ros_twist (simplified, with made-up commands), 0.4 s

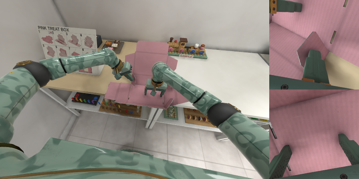R 497 -52 795, 0 0 -100, -3 100 0, 90. L 556 103 848, 11 -53 -84, -2 84 -54, 0. Base. Head 10 55. Camera 147 12 1331, 56 10 -82, 17 -99 0

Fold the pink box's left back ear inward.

right_twist: {linear: {x: 0.000, y: 0.000, z: 0.000}, angular: {x: 0.00, y: 0.00, z: 0.00}}
right_gripper: {position: 0.090}
left_twist: {linear: {x: -0.001, y: 0.028, z: -0.005}, angular: {x: -0.12, y: 0.00, z: 0.00}}
left_gripper: {position: 0.000}
cmd_vel: {linear: {x: 0.000, y: 0.000}, angular: {z: 0.000}}
head: {pan: 0.00, tilt: 0.00}
